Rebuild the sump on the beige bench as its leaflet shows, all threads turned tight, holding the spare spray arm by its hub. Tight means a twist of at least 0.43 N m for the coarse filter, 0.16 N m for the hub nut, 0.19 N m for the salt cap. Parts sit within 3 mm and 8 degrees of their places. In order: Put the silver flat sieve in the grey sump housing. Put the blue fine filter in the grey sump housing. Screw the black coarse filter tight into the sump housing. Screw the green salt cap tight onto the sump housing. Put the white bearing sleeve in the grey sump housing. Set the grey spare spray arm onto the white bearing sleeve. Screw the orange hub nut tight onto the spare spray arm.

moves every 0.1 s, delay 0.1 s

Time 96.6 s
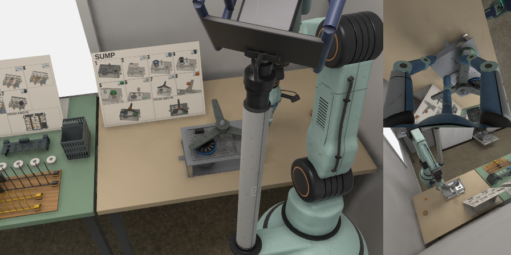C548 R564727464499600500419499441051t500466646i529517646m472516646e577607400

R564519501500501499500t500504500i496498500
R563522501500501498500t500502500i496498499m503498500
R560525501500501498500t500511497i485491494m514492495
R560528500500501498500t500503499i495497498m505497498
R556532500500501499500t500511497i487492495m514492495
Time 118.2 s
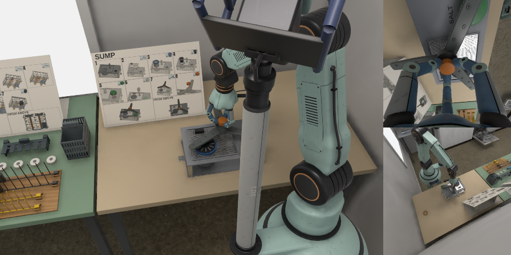C548 R522730464500600500434500425024t500480645i518509646m483510645e565612412

R501499500500556500500
R500499500500557500500
R500499500500558500500
R500499500499556500500
R500499500499556500500
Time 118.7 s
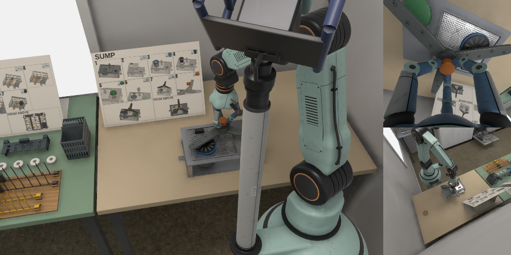C548 R522730464500600500403500523024t500480645i518509646m483510645e565612412

R500498500500556499500
R500498500500556499500
R500499500500556500500
R500499500500556500500
R500498500500556500500
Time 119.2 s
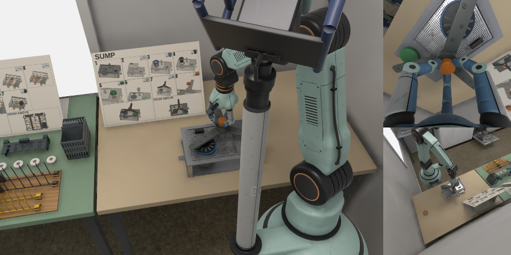C548 R522730464500600500474500597024t500480645i518509646m483510645e564612412

R500498500500556500500i470485480m526486484
R500499500500556499500
R500499500500556499500
R500498500500556500500
R500498500500556500500
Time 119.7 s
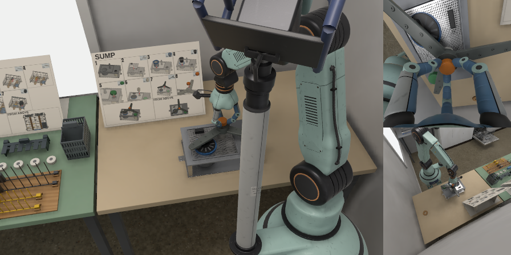C548 R522730464500600500573500569024t500480645i517510646m482510646e565612412

R500499500500557500500
R500499500500556499500
R500498500500557499500
R500498500500554500500t500516492i477488486m521489488
R500499500500545500500t500505498i492495496m507496497
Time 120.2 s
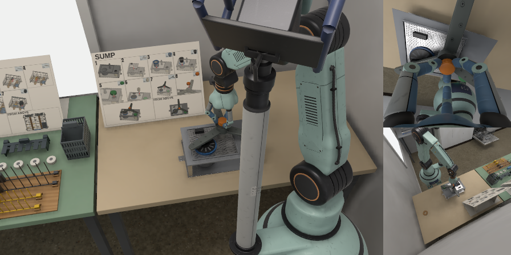C548 R522730464500600500595500469024t500480645i517510646m482510646e564612412

R500499500500530500500t500499500i501500500m499500500
R500499500500516500500t500497500i503501500m497501500
Rt500495500i504502500m496502500
Rt500493500i506504500m495503500
Ri505504500
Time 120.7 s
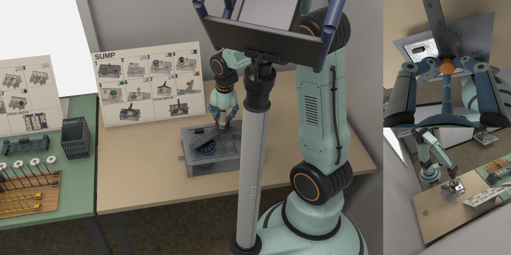C548 R522730464500600500582500443035t500474646i522512647m478512646e565612412

R500500500500498500500t500497501i503503500
R500500500500488500500i501501500
R500500500500475500500
R500500500500462500500
R500500500500453500500
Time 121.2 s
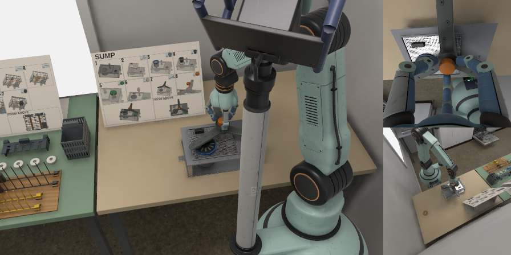C548 R522730464500600500597500475041t500471647i525514647m476514646e564612412

R501500500500449500500
R501500500500449501500
R500500500500448501500
R500500500500448500500
R500500500500449500500
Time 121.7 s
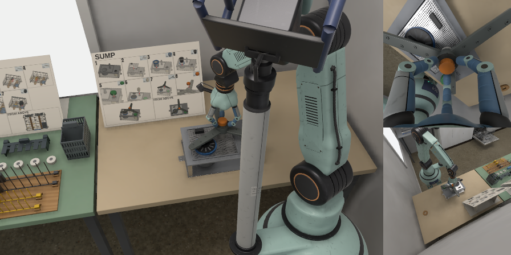C548 R522730464500600500574500567041t500471647i525514647m476514646e565612412

R500500500500449500500
R500500500500449500500
R500500500500448501500
R500500500500448501500
R500500500500448500500
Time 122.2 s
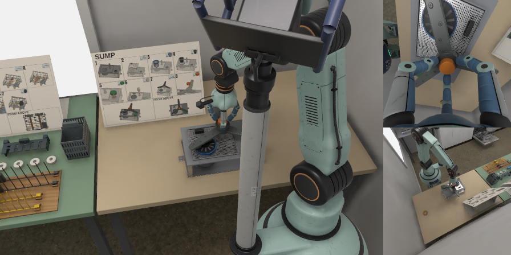C548 R522730464500600500485500599041t500471647i525514647m476514646e565612412

R500500500500449500500
R500500500500449500500t500505500i495497500m504498500
R500500500500449500500
R500500500500450500500t500506500
R500500500500460500500t500506500i495497500m504498500
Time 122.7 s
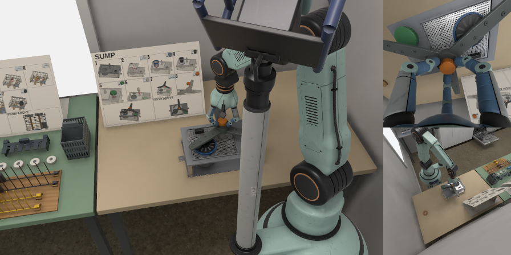C548 R522730464500600500410500544032t500476647i521512647m479512646e565612412

R500500500500470500500t500505500i495497500m504498500
R500500500500484500500t500506500i499500500
Rt500502499i497498499m501499500
Rt500510495i487491493m512493494
R499500501500502500500t500518490i477485485m522488487
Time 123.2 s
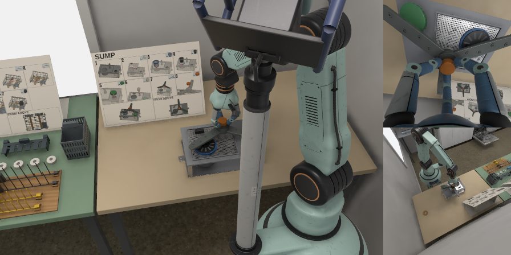C548 R522730463500600500402500517027t500480647i519512647m481511647e565612412

R499500501500512500500t500517491i478486486m521488488
R500499501500525500500t500518491i477487486m521488488
R500499500500536500500t500520490i474486485m522486486
R500499500500542500500t500522489i472485482m525484484
R500499501500545500500t500523488i471484481m526484483
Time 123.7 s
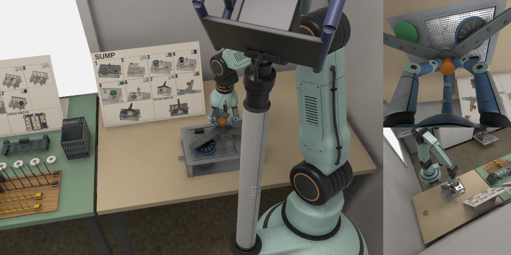C548 R522730463500600500417500556025t500481646i518510646m483511646e565612412

R500499501500546499500
R500499501500547499500
R500499500500546500500
R500499500500546500500
R500499501500546500500
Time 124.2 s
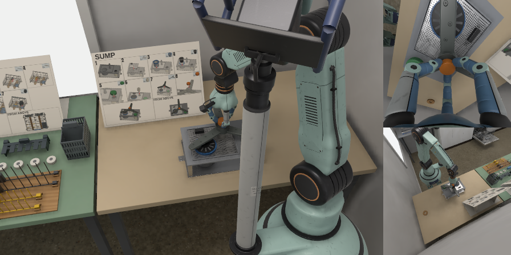C548 R522730463500600500500500600024t500481646i518510646m483511646e564612413

R500499501500547499500
R501499500500546499500t500523487i471486481m525484482
R501499500501542500500
R500499500501536500500t500521489i472488484m522483485
R500498501500527500500t500523487i469487481m522481483
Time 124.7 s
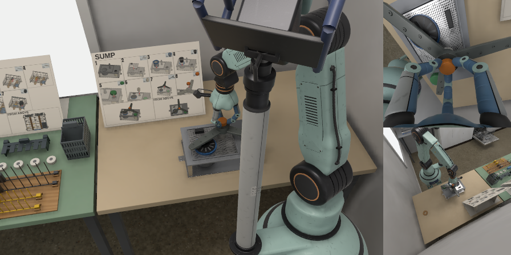C548 R522730463500600501572500570024t500481646i519508646m485513645e565612412

R500498501499519500500m521479484
R500498501500510500500i468489481
Ri468490481m520477484
hold
Ri467491481m519476483
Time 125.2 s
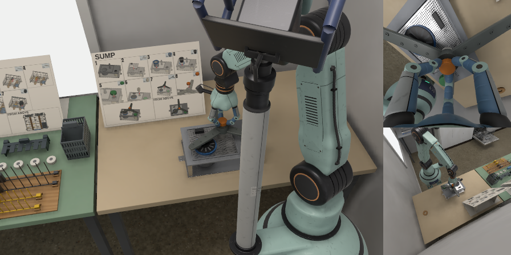C548 R522730463499600500582500557024t500481646i519507646m486514645e565612412

Rt500518491i476490487m518484488
Rt500506498i491497497m506493497
R500497501t500499500i501500500m499501500
R500496501t500497500i503502500m497502500
R500495500t500496499i504503499m496502499
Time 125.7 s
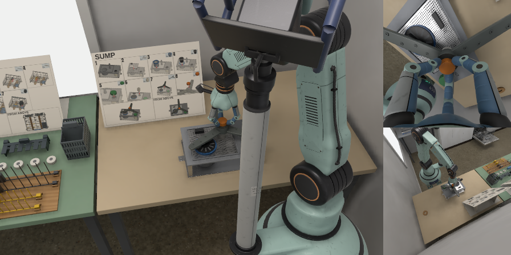C548 R522729464500600500583500556029t500477647i521508647m483515646e565612412

R500494500t500494499i505505500m493501500
R500492500t500494499i504505500m492500500
R500486500t500484500i512510500m483505501
R500479499t500480500i517512500m481509500
R502471496m484508500
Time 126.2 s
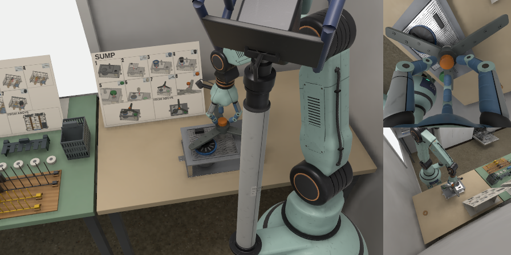C548 R522723464499600500583500556059t500462646i532518647m468519646e567610409

R505465493
R509465489m496502500
R511468486
R510474485
R509481487
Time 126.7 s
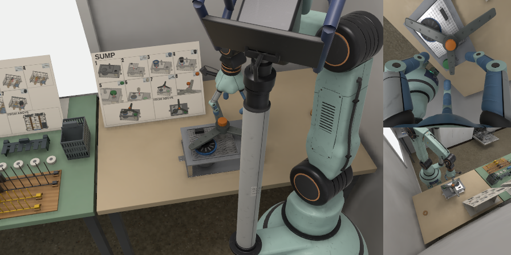C548 R526705457499600501583500556079t500453646i541524646m459524646e577606396

R506488491499500499500
R504493495
hold
hold
R500500500
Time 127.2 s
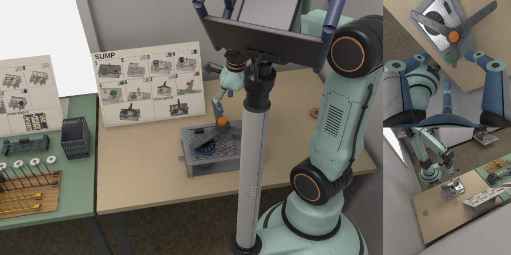C548 R528701454500600500583500556079t500453646i541524646m459524646e580606393

hold
hold
hold
hold
hold
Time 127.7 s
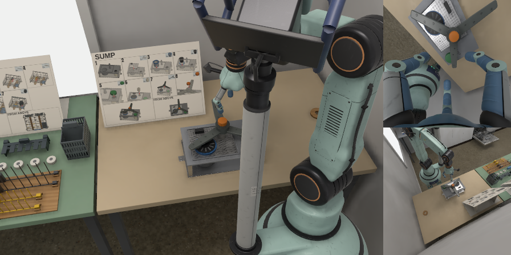C548 R528701454500600500583500556079t500453646i541524646m459524646e580606393

hold
hold
hold
hold
hold
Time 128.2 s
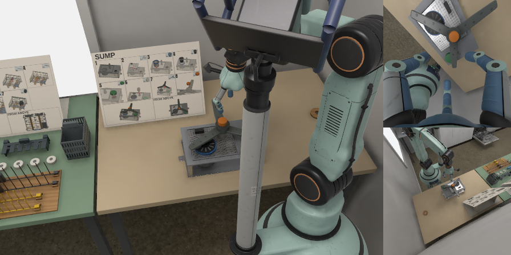C548 R528701454500600500583500556079t500453646i541524646m459524646e580606393

done
